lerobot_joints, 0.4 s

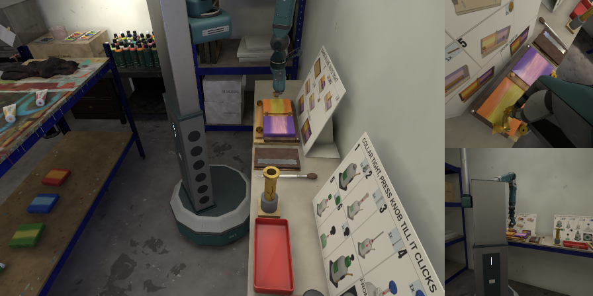R joints 46 56 129 -4 79, 307 -203 129, 34 50 -80, -46 -66 -60, 0, tips 14 39 125, 16 52 126, 6 44 73. Torso joints 898. Base. Camera -360 -1125 735, 29 72 -64, 91 -42 -6
{"j1.pos": 46.0, "j2.pos": 56.0, "j3.pos": 128.8, "j4.pos": -4.4, "j5.pos": 78.6, "grip.pos": 0, "thumb_x.pos": 14.4, "thumb_y.pos": 38.7, "thumb_z.pos": 125.0, "index_x.pos": 16.5, "index_y.pos": 52.0, "index_z.pos": 125.8, "middle_x.pos": 6.2, "middle_y.pos": 43.6, "middle_z.pos": 72.6, "t1.pos": 897.9, "forward.pos": 0.0, "left.pos": 0.0, "turn_left.pos": 0.0}

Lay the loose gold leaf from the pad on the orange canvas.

{"j1.pos": 49.4, "j2.pos": 60.2, "j3.pos": 125.7, "j4.pos": -5.8, "j5.pos": 75.3, "grip.pos": 0, "thumb_x.pos": 15.3, "thumb_y.pos": 42.3, "thumb_z.pos": 124.1, "index_x.pos": 16.9, "index_y.pos": 48.5, "index_z.pos": 124.9, "middle_x.pos": 6.1, "middle_y.pos": 43.5, "middle_z.pos": 73.2, "t1.pos": 897.9, "forward.pos": 0.1, "left.pos": 0.0, "turn_left.pos": 0.0}
